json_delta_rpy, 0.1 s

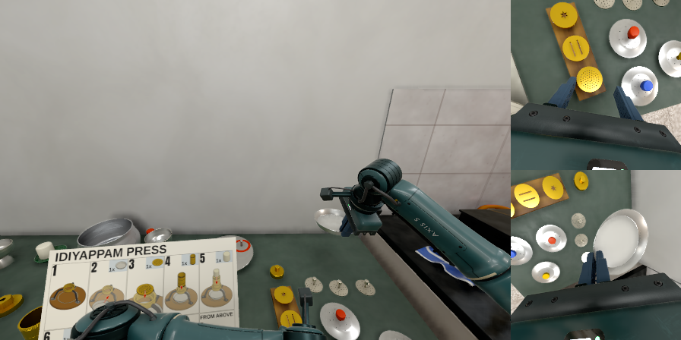R 571 -252 250, 40 1 -92, 92 1 40, 4. L 387 -117 72, 46 -22 -86, -42 -91 1, 70. Base. Camera 123 -1 583, 94 -1 -33, -1 -100 0

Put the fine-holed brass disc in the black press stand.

{"right": {"grip": 0.00}, "left": {"position": {"x": 2.0, "y": 1.4, "z": -2.7}}}
